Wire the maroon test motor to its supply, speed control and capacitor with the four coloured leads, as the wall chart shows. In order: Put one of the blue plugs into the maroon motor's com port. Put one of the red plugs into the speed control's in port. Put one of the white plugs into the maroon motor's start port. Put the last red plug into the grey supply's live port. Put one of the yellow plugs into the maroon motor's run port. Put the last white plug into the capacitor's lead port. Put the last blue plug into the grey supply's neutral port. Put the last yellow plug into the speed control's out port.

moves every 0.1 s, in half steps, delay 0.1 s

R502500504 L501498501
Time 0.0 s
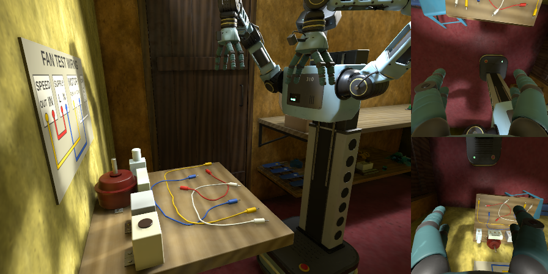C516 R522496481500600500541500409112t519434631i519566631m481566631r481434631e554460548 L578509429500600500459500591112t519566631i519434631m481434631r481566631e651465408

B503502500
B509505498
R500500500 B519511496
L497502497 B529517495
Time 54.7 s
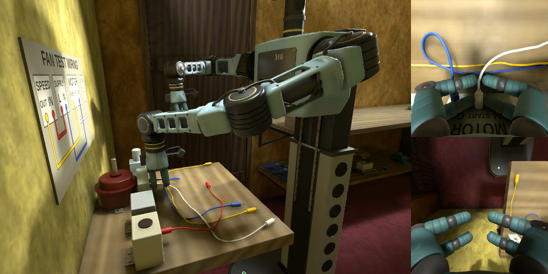C516 R471552499506600502533500405022t519481609i519519609m481519609r481481609e512494560 L460591416502600501530500405016t519516609i519485609m481484608r481517609e524522376

Lt500503500i500496500
L502500501i500499500m500496501r500501500
Lm500496501
hold
L504498501
L504490501498500499500m500498502
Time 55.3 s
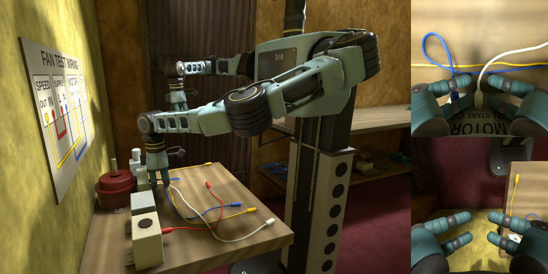C516 R471552499506600502533500405022t519481609i519519609m481519609r481481609e512494560 L460591416502600501530501405022t519519609i519481609m481480608r481519609e524522376

L508476503
L520456505
L535440508500506500500m500501500
L557442507501530498500m500502499
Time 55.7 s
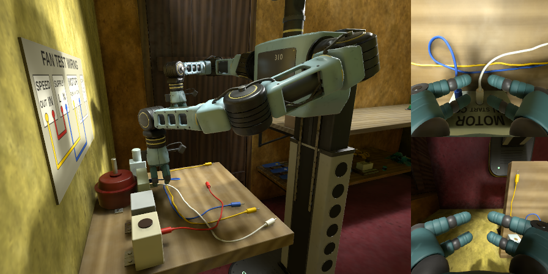C516 R470552499506600502533500405022t519481609i519519609m481519609r481481609e512494560 L463585418502600500529500404022t519519609i519481609m481479610r481519609e524521373

L572456506501558498500
L579476504499584496500
L578490502499600496500m500501500
L576498501500608494500
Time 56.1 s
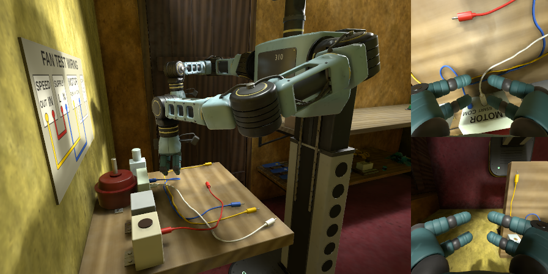C516 R471552499506600502533500405022t519481609i519519609m481519609r481481609e512494560 L474580419502600499489499401022t519519609i519481609m481480609r481519609e526520364

L574504501498610495500
L570504499498610495500
L568504500498610495500
L566508504498610495500
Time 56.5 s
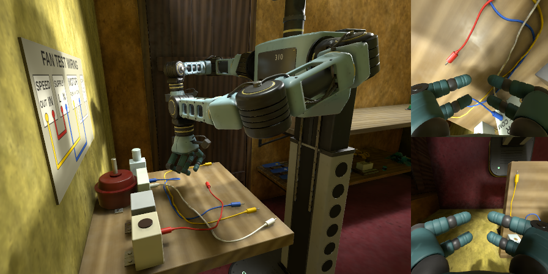C516 R471552499506600502533500405022t519481609i519519609m481519609r481481609e512494560 L486580419503600496432499427022t519519609i519481609m481481609r481519609e528518358

L568516507497604497500
L566534511497588497500
L560548510499566497500
L546548508499540497500
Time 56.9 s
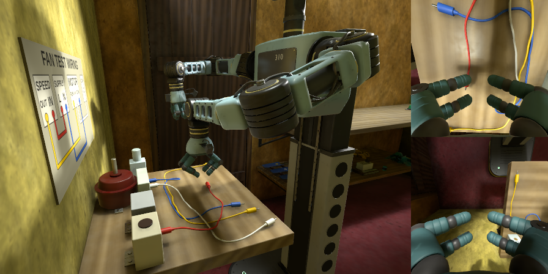C516 R471552499506600502533500405022t519481609i519519609m481519609r481481609e512494560 L497585420501600493404499472022t519519609i519481609m481481609r481519609e530519356

L532540505
L518522502
hold
hold
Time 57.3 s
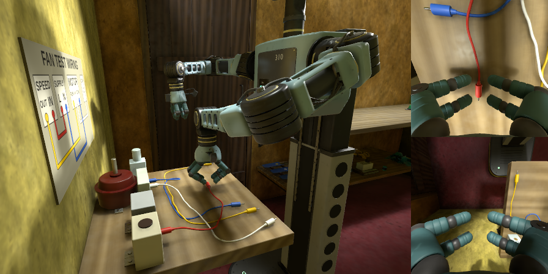C516 R471552499506600502533500405022t519481609i519519609m481519609r481481609e512494560 L500590421501600492402500481022t519519609i519481609m481481609r481519609e530521356

hold
L502512501502500501500
L501522503502502501500
L501532503
L503534503
